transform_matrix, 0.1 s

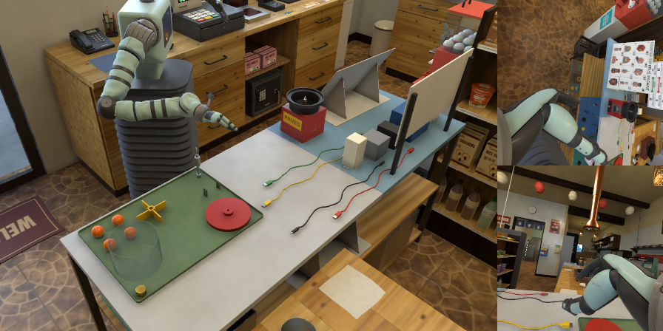R 393 -538 230, 81 -13 -58, 26 -80 54, 27, tips 13 12 104, 13 67 105, 5 36 62. L 298 300 374, 36 -93 -8, -39 -23 89, 81, tips 13 10 103, 18 -89 104, 3 -90 105. Base. Camera 473 -1816 1063, -2 79 -62, 100 2 1
right matrix: 0.533 0.258 0.806 0.393 0.582 -0.803 -0.128 -0.538 0.614 0.537 -0.578 0.230; gripper: 0.027; thumb: 0.013 0.012 0.104; index: 0.013 0.067 0.105; middle: 0.005 0.036 0.062
left matrix: 0.849 -0.387 0.359 0.298 0.289 -0.228 -0.930 0.300 0.442 0.893 -0.082 0.374; gripper: 0.081; thumb: 0.013 0.010 0.103; index: 0.018 -0.089 0.104; middle: 0.003 -0.090 0.105
base: 0.000 0.000 0.000

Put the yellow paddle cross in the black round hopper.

right matrix: 0.632 0.119 0.766 0.360 0.485 -0.831 -0.271 -0.568 0.605 0.543 -0.583 0.213; gripper: 0.028; thumb: 0.013 0.011 0.104
left matrix: 0.849 -0.387 0.359 0.298 0.289 -0.229 -0.930 0.300 0.442 0.893 -0.083 0.374; middle: 0.003 -0.089 0.105
